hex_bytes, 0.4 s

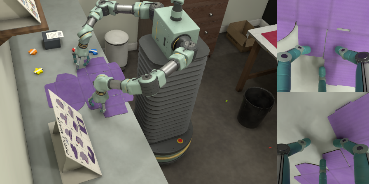R -318 1389 1586, -21 98 -8, 75 11 -65, 60, tips 0 -40 146, 30 17 145, -34 20 146. L -150 1388 1222, -10 98 18, 54 -10 84, 62, tips 0 40 147, 35 -20 147, -31 -20 146. Base. Camera 2269, 4 72 70, 100 -6 0

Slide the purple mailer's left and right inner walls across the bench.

92B8D67357FD80E7D282980080080083481E80D8008008006F090177C8998714C187E8008008008008008007E6803803800800800
